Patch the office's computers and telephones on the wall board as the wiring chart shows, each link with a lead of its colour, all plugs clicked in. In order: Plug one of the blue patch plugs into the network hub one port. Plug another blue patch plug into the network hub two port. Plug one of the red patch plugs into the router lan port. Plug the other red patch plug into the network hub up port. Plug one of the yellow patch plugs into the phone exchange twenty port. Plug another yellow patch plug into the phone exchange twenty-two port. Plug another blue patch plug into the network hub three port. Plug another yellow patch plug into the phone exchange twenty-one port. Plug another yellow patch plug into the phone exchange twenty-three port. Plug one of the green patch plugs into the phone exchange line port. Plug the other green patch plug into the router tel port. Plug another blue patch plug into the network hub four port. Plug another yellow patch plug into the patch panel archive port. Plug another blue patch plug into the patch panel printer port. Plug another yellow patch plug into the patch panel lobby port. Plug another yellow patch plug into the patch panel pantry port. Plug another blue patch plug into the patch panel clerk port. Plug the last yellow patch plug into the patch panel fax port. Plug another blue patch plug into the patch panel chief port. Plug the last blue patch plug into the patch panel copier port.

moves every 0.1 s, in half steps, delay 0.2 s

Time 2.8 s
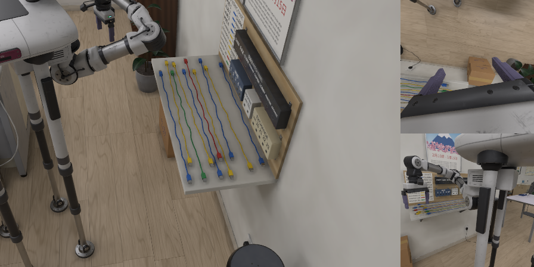C544 R412758665499600500440500580110e470714597

hold
B502497500
B507490500
B512482500
B513480500
B509486500
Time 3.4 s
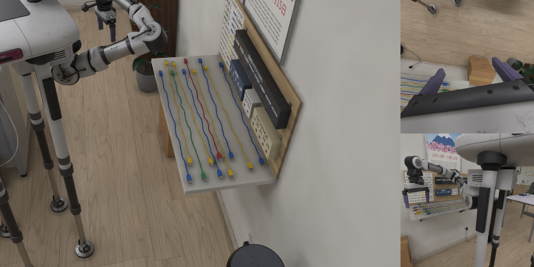C544 R414757664500600500440500580110e472713596

hold
hold
hold
hold
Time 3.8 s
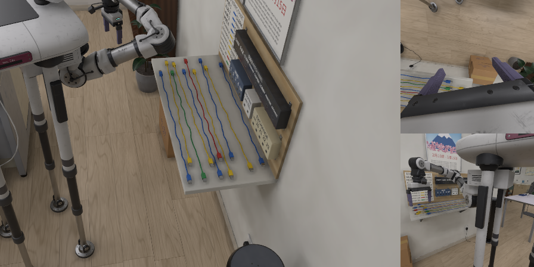C544 R420758662499600500440500580110e479714593

hold
hold
R500496500
R500484500e500484500
R500468500e500468500
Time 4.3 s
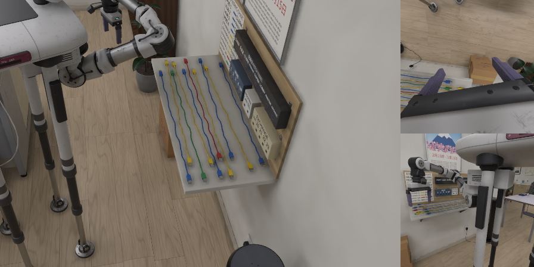C544 R420757662499600500440500580110e479714594

R500454500e500458500
R500448500e498454500
R500454500e498456500
R500460500e500460500
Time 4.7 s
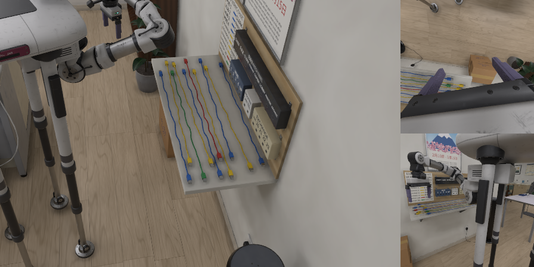C544 R420750662499600500440500580110e478708594

R500462500e502462500
R500470500e502462500
hold
hold
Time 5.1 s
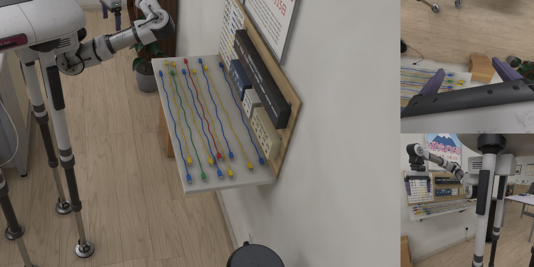C544 R420741662499600500440500580110e478699594

hold
hold
hold
R515498487500500498500
R532500472501502496500
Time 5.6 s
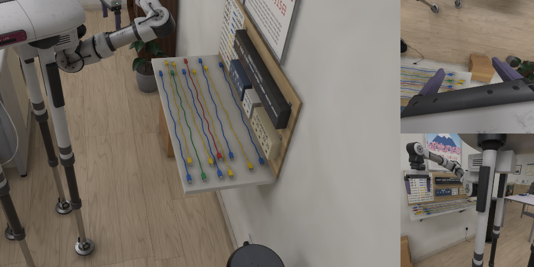C544 R420740662499600500440500580110e479696594

R550500455503504495500
R563500441504504491500
R573502431504506489500e505520395
R578504428504506489500e497520385
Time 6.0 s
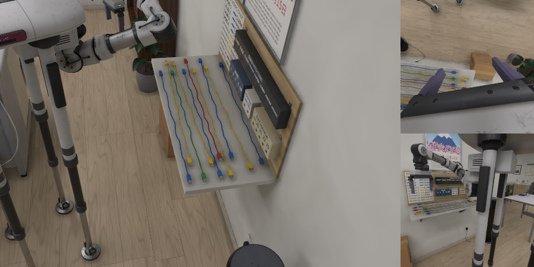C544 R426740656502600501441500581110e480698585

R578504426504506489500e479502371
R578506426505506487500e468500369
R579510424505508485500e452496368
R579516424505508487500e448512377
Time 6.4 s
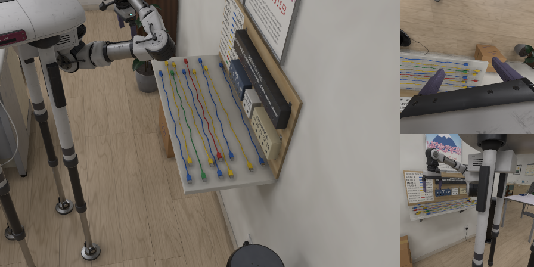C544 R443741641510599505445501583110e479702560

R576518426505508487500e449530390
R574522425505506485494e436524393
R574526425505508485500e429526398
R573526425505508485487e433544409
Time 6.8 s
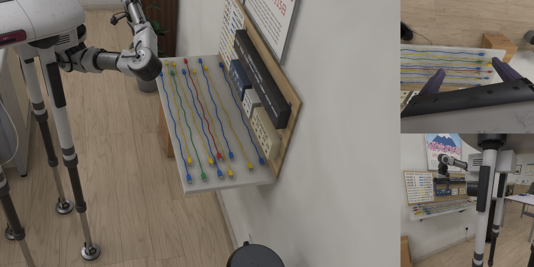C544 R460744625520598509450503586110e469705533

R574526425505508485500e437560420
R574528425505508485487e435562429
R574528425508508483500e429564437
R574526425508508483492e430566445
